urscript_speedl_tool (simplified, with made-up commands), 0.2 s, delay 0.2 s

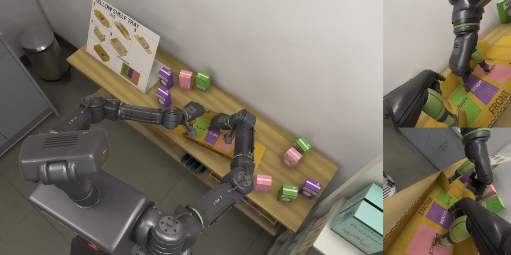R 98 1300 665, 2 100 0, -86 2 51, 50, tips 14 5 127, 12 94 127, 6 45 63, -10 43 56, -22 42 51. L 17 1256 712, 15 98 16, -71 22 -67, 71, tips 14 11 123, 15 -106 124, 6 -43 74, -10 -40 66, -21 -39 59. Base. Camera 2116, -1 88 47, 100 1 0

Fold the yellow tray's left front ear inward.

right: speedl(in_tool([0.001, -0.002, 0.000, 0.00, 0.00, 0.00]), a=5)
right: rq_move(163)
right: set_thumb([0.001, -0.015, 0.001])
right: set_index([-0.003, 0.015, 0.000])
right: set_middle([0.000, 0.000, 0.000])
right: set_ring([0.000, 0.000, 0.000])
right: set_little([0.000, 0.000, 0.000])
left: speedl(in_tool([-0.058, -0.050, -0.056, -0.13, 0.02, 0.12]), a=5)
left: rq_move(68)
left: set_thumb([0.000, 0.000, 0.000])
left: set_index([0.000, 0.000, 0.000])
left: set_middle([0.000, 0.000, 0.000])
left: set_ring([0.000, 0.000, 0.000])
left: set_little([0.000, 0.000, 0.000])
set_base([0.000, 0.000, 0.00])
